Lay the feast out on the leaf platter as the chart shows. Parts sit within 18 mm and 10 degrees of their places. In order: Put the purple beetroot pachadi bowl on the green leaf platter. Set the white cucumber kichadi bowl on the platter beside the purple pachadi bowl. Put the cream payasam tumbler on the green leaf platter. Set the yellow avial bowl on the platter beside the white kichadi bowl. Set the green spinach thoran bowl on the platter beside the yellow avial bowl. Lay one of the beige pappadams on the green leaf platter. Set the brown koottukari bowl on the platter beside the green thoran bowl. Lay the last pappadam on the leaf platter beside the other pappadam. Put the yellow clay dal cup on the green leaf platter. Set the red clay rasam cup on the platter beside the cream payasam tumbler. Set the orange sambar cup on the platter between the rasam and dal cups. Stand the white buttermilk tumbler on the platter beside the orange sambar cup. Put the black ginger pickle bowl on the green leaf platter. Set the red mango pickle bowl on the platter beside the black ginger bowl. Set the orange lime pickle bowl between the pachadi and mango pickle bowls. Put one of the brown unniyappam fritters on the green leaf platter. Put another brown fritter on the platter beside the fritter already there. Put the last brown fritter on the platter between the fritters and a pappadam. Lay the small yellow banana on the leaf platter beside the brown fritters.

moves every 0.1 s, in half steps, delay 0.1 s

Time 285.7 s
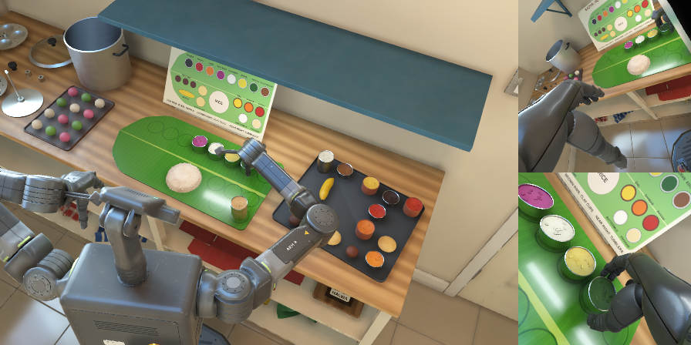C553 R498818499501600501506499600066t515506624i524587625m506587625r490541565l478539559e546777412 L399746408500600500488500401096t515512623i521394624m504394625r487393622l472396602e323716407

R503476496
R510464493
R521454484t500498500i500503500m500503500
R542452468t500497500
R565454456i500503500m500503500
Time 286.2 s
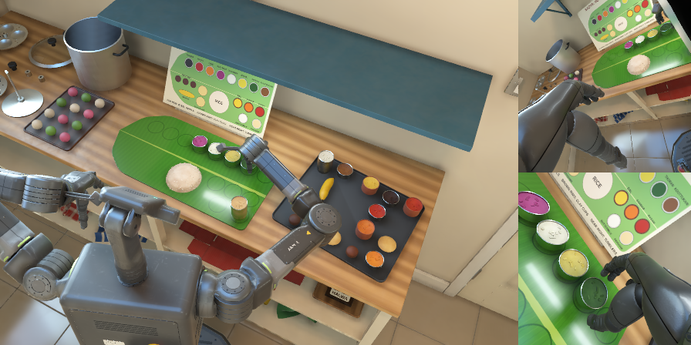C553 R500812497501600501506499600067t515506624i524587625m506587625r490540566l478539559e548775410 L399746409500600500488500401096t515512623i521394624m504394625r487393622l472396602e323716407

R582464445e556478431
R590476438
R592488435498498501500
R591496437
R591498437
